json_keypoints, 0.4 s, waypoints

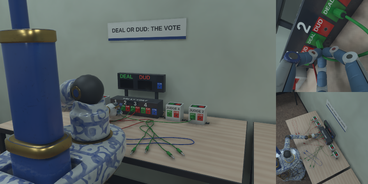R 688 258 43, 97 -1 -26, -26 0 -97, 0, tips 0 -8 144, 8 4 145, -6 4 144. Base. Camera -572 -508 489, 88 43 -21, 44 -90 -2
{"arm": {"points": [571.7, 259.8, 73.6, 690.2, 258.5, 52.5, 685.1, 258.4, 33.1], "thumb": [0.0, -7.5, 144.3], "index": [8.0, 4.4, 145.1], "middle": [-6.1, 3.6, 143.8]}, "base": [0.0, 0.0, 0.000]}

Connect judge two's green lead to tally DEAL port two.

{"arm": {"points": [589.0, 258.6, 74.3, 707.6, 257.5, 53.4, 702.5, 257.5, 34.0], "thumb": [0.0, -6.1, 144.1], "index": [2.9, 1.5, 143.0], "middle": [-3.6, 2.0, 143.2]}, "base": [0.1, 0.0, 0.000]}
